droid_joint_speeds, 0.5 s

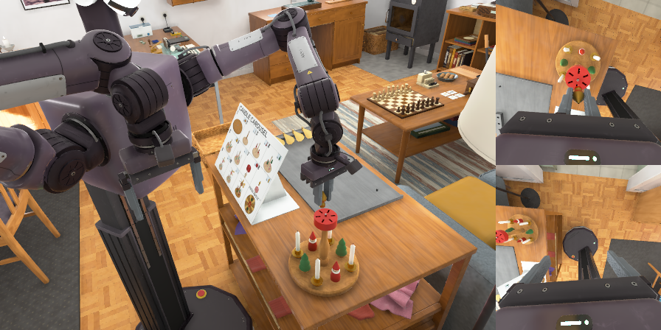R joints 164 47 -116 138 -75 54 -153, 292 -165 1242, 0 0 -100, -50 -87 0, 110. L joints 113 35 -117 102 -73 15 -55, 484 163 1047, 0 0 -100, -50 -87 0, 20. Torso joints 814. Base. Camera 690 -515 1651, -43 70 -57, 88 47 -9

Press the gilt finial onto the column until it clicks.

[0.00, 0.00, 0.00, 0.00, 0.00, 0.00, 0.00, 0.00, -0.01, -0.02, -0.01, -0.03, 0.01, 0.00, -0.02, 1.00, 0.000, 0.000, 0.000, 0.000]
